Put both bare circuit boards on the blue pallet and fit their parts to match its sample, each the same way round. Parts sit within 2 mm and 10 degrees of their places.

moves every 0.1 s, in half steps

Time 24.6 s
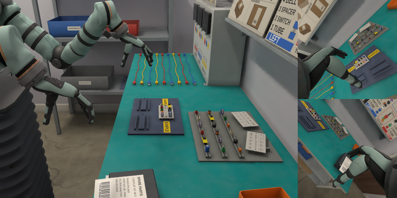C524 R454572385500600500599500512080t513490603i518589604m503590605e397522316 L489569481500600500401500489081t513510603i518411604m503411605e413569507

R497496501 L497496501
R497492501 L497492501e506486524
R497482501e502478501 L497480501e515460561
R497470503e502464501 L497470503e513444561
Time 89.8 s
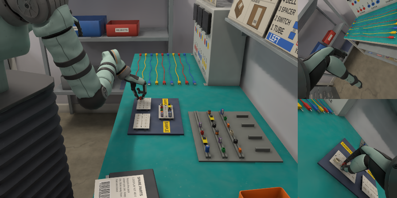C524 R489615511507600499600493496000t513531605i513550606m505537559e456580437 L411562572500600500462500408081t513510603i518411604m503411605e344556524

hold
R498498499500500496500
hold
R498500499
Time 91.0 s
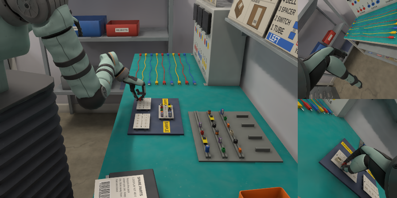C524 R489617511511599499599489496000t513531605i513550606m505537559e455580438 L411562572500600500462500408081t513510603i518411604m503411605e344556524

hold
hold
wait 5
R501492498
R501488498
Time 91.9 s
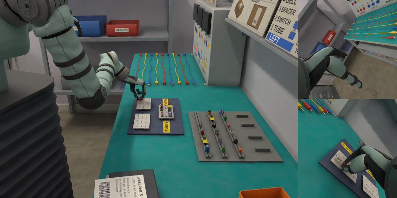C524 R489616511510599499599490496000t513531605i513550606m505537559e455580438 L411562572500600500462500408081t513510603i518411604m503411605e344556524

R498490499
hold
hold
hold
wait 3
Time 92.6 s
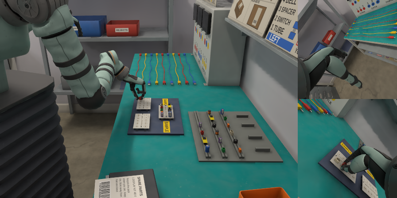C524 R489616512510599499599490496000t513531605i513550606m505537559e455580438 L411562572500600500462500408081t513510603i518411604m503411605e344556524

R499498497501504498500
R501500498501506498500
R501502498501504498500
hold
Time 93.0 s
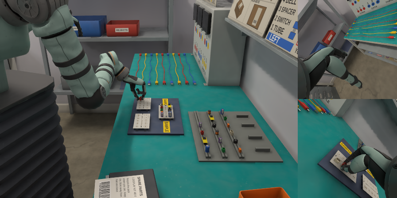C524 R489616511512599499599488493000t513531605i513550606m505537559e454580438 L411562572500600500462500408081t513510603i518411604m503411605e344556524

R498500499
R498500499
R499500497
R499500497
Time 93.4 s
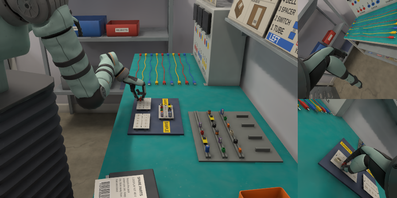C524 R489617511512599499599488493000t513531605i513550606m505537559e454580438 L411562572500600500462500408081t513510603i518411604m503411605e344556524

R498500499
R498498499
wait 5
R499498497
R499500497
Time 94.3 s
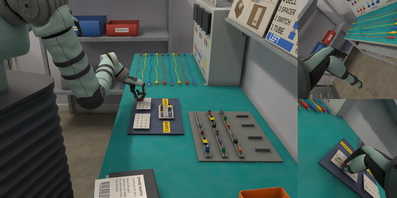C524 R489617511512599499599488493000t513531605i513550606m505537559e454580438 L411562572500600500462500408081t513510603i518411604m503411605e344556524

hold
hold
hold
hold
hold
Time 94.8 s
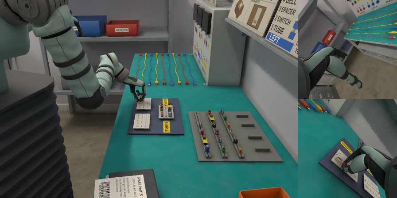C524 R489618511512599499599488493000t513531605i513550606m505537559e454580438 L411562572500600500462500408081t513510603i518411604m503411605e344556524

R500498500
hold
hold
Rt500504499i500497499m500500499
Rt500501500i500499500
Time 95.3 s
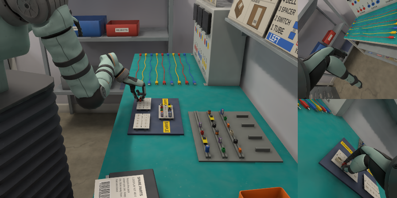C524 R489618511512599499599488493000t513530605i513550606m505537559e454580438 L411562572500600500462500408081t513510603i518411604m503411605e344556524

Rt500499500i500501500m500500501
Rt500499500i500501500m500500501
R499498497t500498500i500502500
Rt500497500i500503500
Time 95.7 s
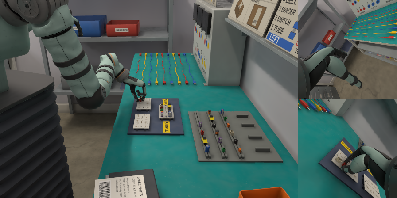C524 R489618511512599499599488493002t512529605i513551606m505537560e454580438 L411562572500600500462500408081t513510603i518411604m503411605e344556524

Rt500493500i500505500
Rt500491500m500500501
Rt500491499m500500502
Rt500496499
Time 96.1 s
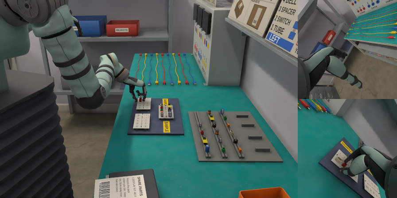C524 R489618511512599499599488493012t512522605i513556606m505537560e454580438 L411562572500600500462500408081t513510603i518411604m503411605e344556524

Rt501500500
Rt500502500i499500499m500500501
R498494499
R498486499e506498502
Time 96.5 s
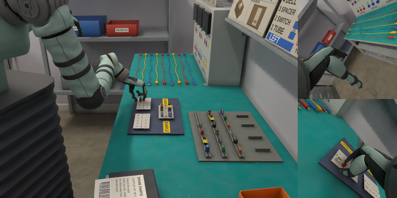C524 R489617511512599499599488493012t513522604i513556605m505537562e454580438 L411562572500600500462500408081t513510603i518411604m503411605e344556524

R501474498
R506464496
R512460490
R536466478499500502500
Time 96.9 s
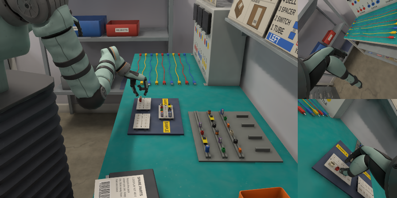C524 R492610510511599499599489493012t513522604i512556605m505537562e455580438 L411562572500600500462500408081t513510603i518411604m503411605e344556524

R562476466e542494475
R584486455501498503500e559488463
R599494448500498504500e564482456
R602496445500500504500e564476456
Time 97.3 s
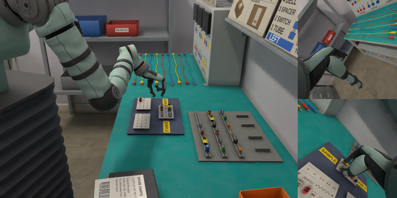C524 R512608500508600499599492494012t513522604i512556605m505537562e466577430 L411562572500600500462500408081t513510603i518411604m503411605e344556524

R602496445500500504500e564470456
R602496445500498504500e561466457
R601496444e558464460
R601496444501500503500e554460465
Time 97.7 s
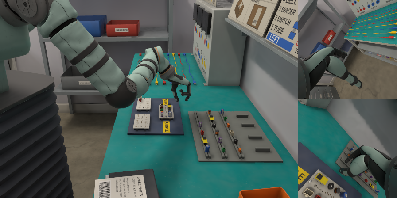C524 R535608488505600499600495495012t512522604i512556605m505537562e480570421 L411562572500600500462500408081t513510603i518411604m503411605e344556524

R602496445500498504500
R600494446501498503500
R597494447501498503500
R589496451
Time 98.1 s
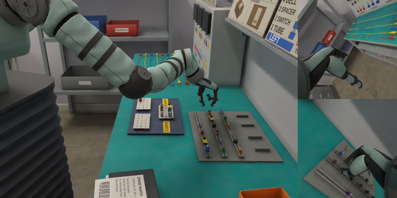C524 R558608477501600500600499497012t512522604i512556605m505537562e490561416 L411562572500600500462500408081t513510603i518411604m503411605e344556524

R577498456501500503500
R560506465
R544512474500500500500
R523514485
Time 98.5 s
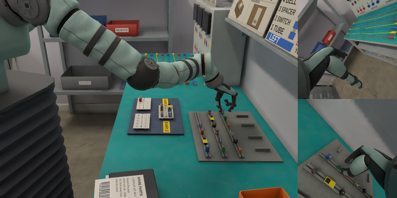C524 R570610470500600500600500496012t512522604i512556605m505537562e495555417 L411562572500600500462500408081t513510603i518411604m503411605e344556524

R507512494
R499506497
hold
hold
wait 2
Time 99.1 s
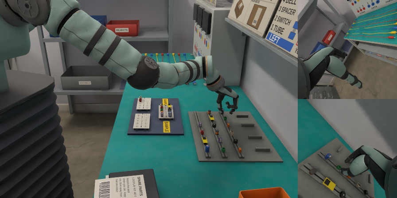C524 R571613470500600500600500496012t512522604i512556605m505537562e495555418 L411562572500600500462500408081t513510603i518411604m503411605e344556524

R496496500
hold
hold
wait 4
R496504499
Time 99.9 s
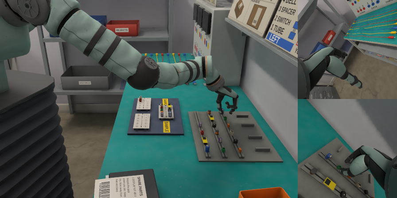C524 R571613470500600500600500496012t512522604i512556605m505537562e495555418 L411562572500600500462500408081t513510603i518411604m503411605e344556524

R496512499500498500500
R498518499
R498520499
R498516499
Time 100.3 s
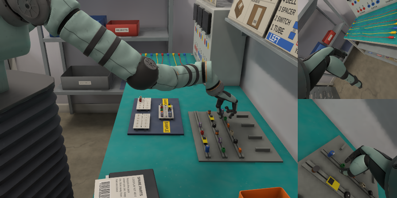C524 R571618470500600500600500497012t512522604i512556605m505537562e495556420 L411562572500600500462500408081t513510603i518411604m503411605e344556524

R498508499
R496502499
hold
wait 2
Rt500504500i500496500
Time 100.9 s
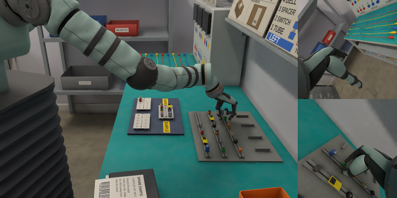C524 R571619470500600500600500497012t512522604i512556605m505537562e494557421 L411562572500600500462500408081t513510603i518411604m503411605e344556524

hold
Rt500504500i500496500
Rt500504500i500496500
Ri500496500
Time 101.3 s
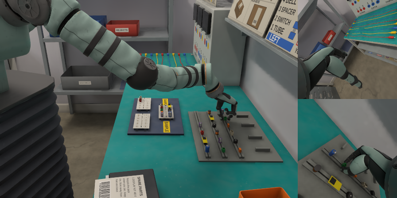C524 R571619470500600500600500497006t513526604i513552605m505537562e494556421 L411562572500600500462500408081t513510603i518411604m503411605e344556524

Rt500504500i500496500
Rt500504500i501496500
R498496499t500501500i500499500
Rt500502499i500497499m500500499
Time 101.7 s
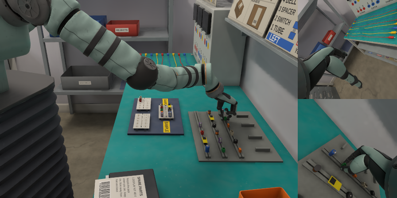C524 R571619470500600500600500497002t513529605i513549606m505537562e494556421 L411562572500600500462500408081t513510603i518411604m503411605e344556524

Rm500500498
R498490499t501504499i501495499m500500497
R496482499
R496470499500498500500
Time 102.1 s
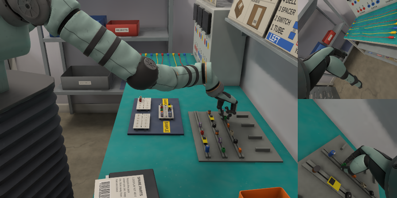C524 R571618470500600500600500497001t513529604i513548606m505537560e495556420 L411562572500600500462500408081t513510603i518411604m503411605e344556524

R494454500500496500500t500504499m500500499e509488482
R483452506500486500500e507488471
R470464512500470500500
R457476518500456500500
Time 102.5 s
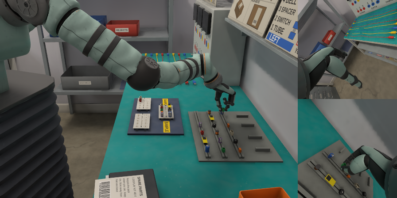C524 R568609471500600500600500510001t513529604i514548606m505537559e495554413 L411562572500600500462500408081t513510603i518411604m503411605e344556524

R446486522500442500500
R438494528502432501500
R434496528501428503500
R433498530499428502500
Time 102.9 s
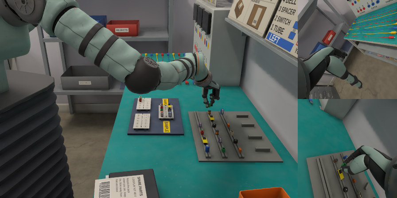C524 R557608477500600500587500550001t513529604i514548606m505537559e496551403 L411562572500600500462500408081t513510603i518411604m503411605e344556524

R433496530502428501500
R433496530502426501500
R433496530502426501500
R433496530501428503500
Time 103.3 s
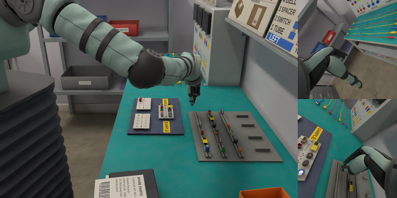C524 R540608484501600500541500591001t513529604i514548606m505537559e498546400 L411562572500600500462500408081t513510603i518411604m503411605e344556524

R433496530499428502500
R433496530500426500500
R433496530502426501500
R433496530501426503500
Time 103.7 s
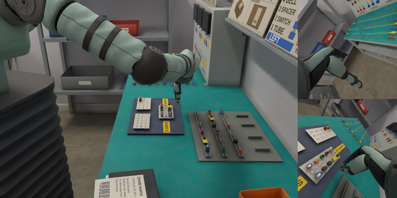C524 R526608490501600500487500599001t513529604i514548606m505537559e499546405 L411562572500600500462500408081t513510603i518411604m503411605e344556524

R432496532501426503500
R435496531500428500500
R433496530500428500500
R433496530499428502500
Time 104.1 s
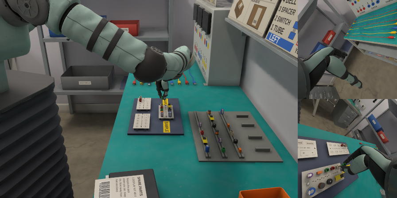C524 R513608496501600500442500581001t513529604i514548606m505537559e500549416 L411562572500600500462500408081t513510603i518411604m503411605e344556524

R433496530499428502500
R435496531500430500500
R440496528500436500500
R446498522500444500500
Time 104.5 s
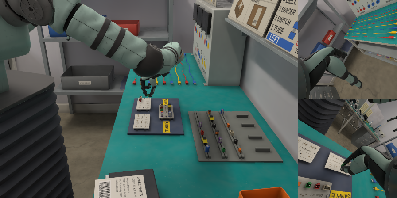C524 R499608503500600500408500539001t513529604i514548606m505537559e498550431 L411562572500600500462500408081t513510603i518411604m503411605e344556524

R454502519500452500500t501504499
R466512515500464500500
R477522509500478500500
R486524503500488500500
